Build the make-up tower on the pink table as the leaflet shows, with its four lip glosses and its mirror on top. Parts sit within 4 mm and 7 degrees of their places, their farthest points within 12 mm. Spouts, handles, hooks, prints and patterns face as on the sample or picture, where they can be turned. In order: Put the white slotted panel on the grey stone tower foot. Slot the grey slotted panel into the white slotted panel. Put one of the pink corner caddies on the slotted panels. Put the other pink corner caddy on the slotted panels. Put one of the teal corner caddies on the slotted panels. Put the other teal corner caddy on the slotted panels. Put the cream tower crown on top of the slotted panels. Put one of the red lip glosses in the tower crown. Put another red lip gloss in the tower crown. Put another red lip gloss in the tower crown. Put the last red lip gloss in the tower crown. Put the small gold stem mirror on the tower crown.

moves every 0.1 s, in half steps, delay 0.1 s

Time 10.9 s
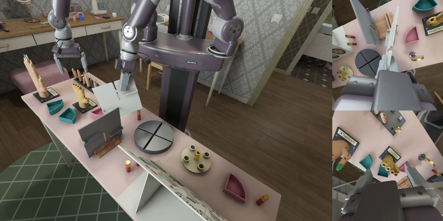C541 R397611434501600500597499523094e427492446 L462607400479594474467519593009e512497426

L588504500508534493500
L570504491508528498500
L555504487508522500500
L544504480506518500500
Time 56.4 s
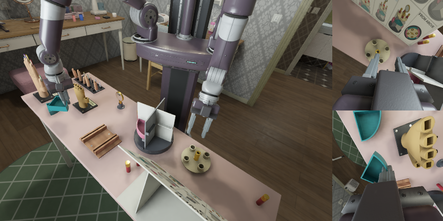C541 R396632401500600500571500571003e424514423 L538623352481589458404492527046e552503384

R595438504501466498500 L521542479488508493500
R604452504501466498500 L511532488493504498500
R610462504501466498500 L505520496496502499500
R612468505499466498500 L502510499
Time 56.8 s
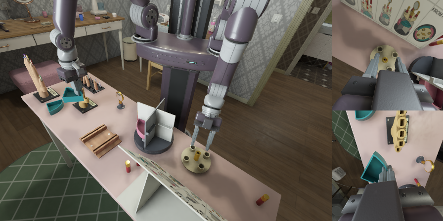C541 R415618402500600500551500586003e437498424 L542633346482586452406499534046e554515378

R612470503499466498500 L502504501
R612472503501466498500
R612472503501468498500
R612472505499468498500
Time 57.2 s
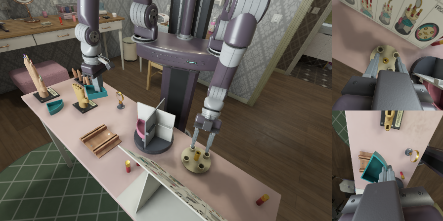C541 R438612403500600501528499596003e452489424 L543635346482585451406500534046e554517377

R612472505499466496500
R612474505501466496500
R614480503501466497500
R614492503499466498500
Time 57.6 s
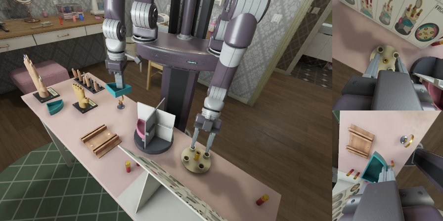C541 R461606404500600501504499600003e468483427 L543635346482585451406500534046e554517377

R606516503499464496500
R594540500501464496500
R570558495501468496500
R545564488499476498500
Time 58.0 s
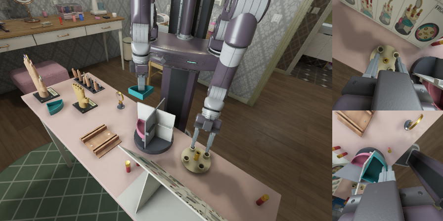C541 R483609404500600501478499598003e481485424 L543635346482585451406500534046e554517377

R526548482497488499500
R518528476 L499498503
R511514482
R505508488
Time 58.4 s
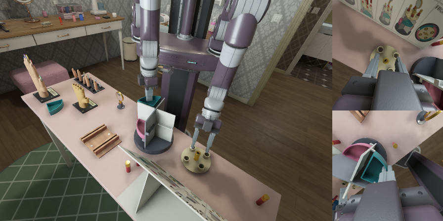C541 R490620400501600501468499595003e487494415 L543635346482585451406500534046e554517377

hold
R500500500500500500500
hold
hold
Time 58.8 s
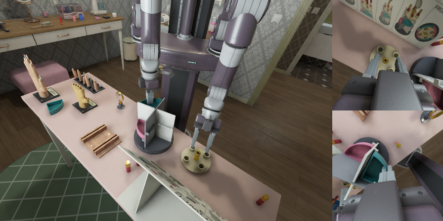C541 R491621398501600501467500595003e487495413 L543635346482585451406500534046e554517377

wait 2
R499498502 L499498502
R497500503
hold
L499498502
hold
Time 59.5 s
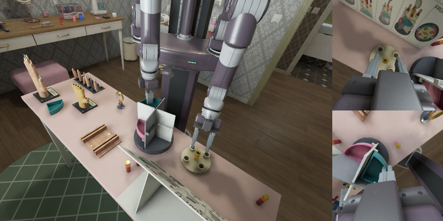C541 R490621398501600501467500595003e487496413 L542635346482585451406500534046e554517377

R500498500
R503502495
R505508490
R505514490
R502516493 L500498500
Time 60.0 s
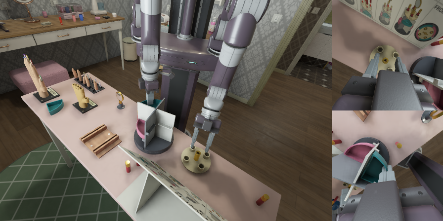C541 R491622397501600501468499595003e487497412 L542635346482585451406500534046e554517377

R501514496
R499510498
R499508502
R499510503
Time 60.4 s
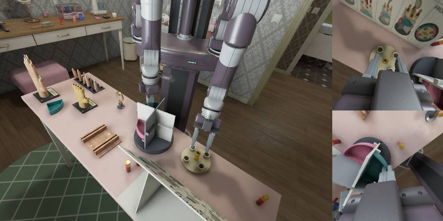C541 R491625396501600501468499595003e488500410 L542635346482585451406500534046e554517377

R499514503
R499516502
R498514501504500499500
R498510501
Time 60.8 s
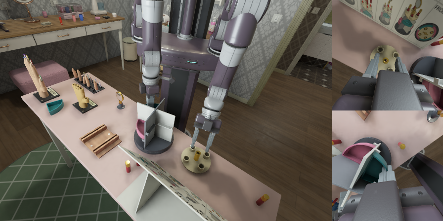C541 R491627396500600499467501594004e488500409 L543635346482585451406500534046e554517377

hold
hold
R498500501
R498490501
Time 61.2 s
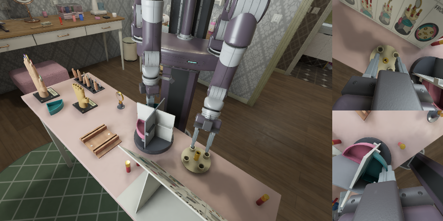C541 R491627396500600499467501594003e488500409 L543635346482585451406500534046e554517377

R498478501
R501470502
R501476502
R501486502
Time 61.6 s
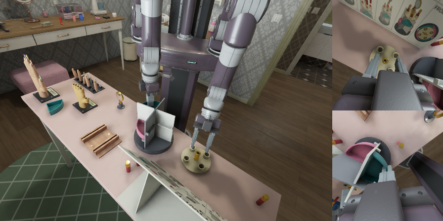C541 R491622396501600500467500595003e488497411 L542635346482585451406500534046e554517377

R499494503
hold
hold
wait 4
R501510502503502495500
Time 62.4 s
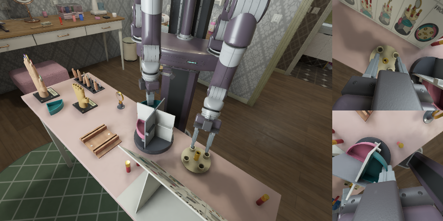C541 R491621396501600500467500595003e488496412 L542635346482585451406500534046e554517377

R500520500505502490500e486520481
R501518498501502491500e489520485
R500514500e497514490
R499510502e500512494
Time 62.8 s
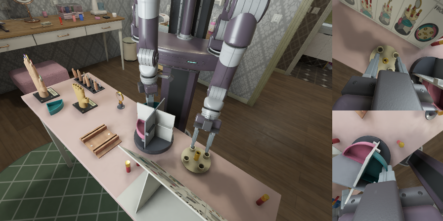C541 R491625395506600503469499595003e486499410 L542635346482585451406500534046e554517377

R499510502e499512498 Le499500498
R501512502e501512498
R500514500e497516497 Le499500498
R500514500e495516497 Le499500496
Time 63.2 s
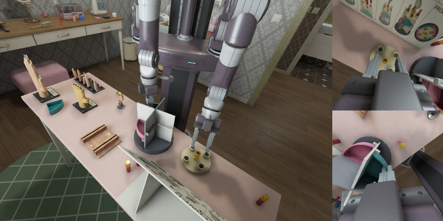C541 R491626396504600500469501595003e487500409 L543635346482585451406500534046e554517377

Re495514497
hold
hold
R500506500
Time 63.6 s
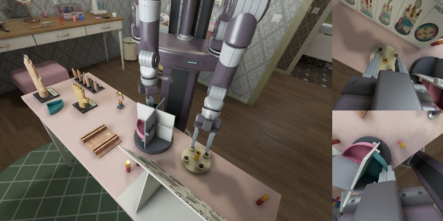C541 R491627396504600500469501595003e487501409 L542635346482585451406500534046e554517377

R500504500
hold
hold
R500504500
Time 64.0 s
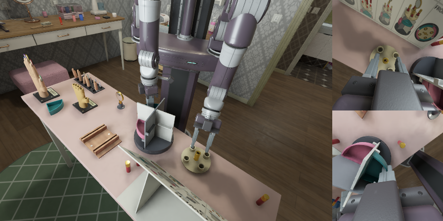C541 R491626396504600501469500595003e487501409 L542635346482585451406500534046e554517377

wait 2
R500496500
R502492499503500495500
R502492499
R502494499
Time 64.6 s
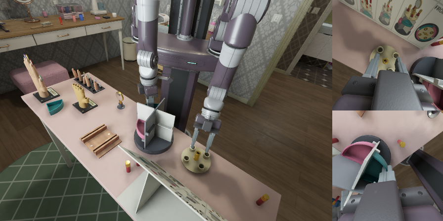C541 R492626395507600503469499595003e486500409 L542635346482585451406500534046e554517377

R502500499
R502506499
R500510500
R500508500
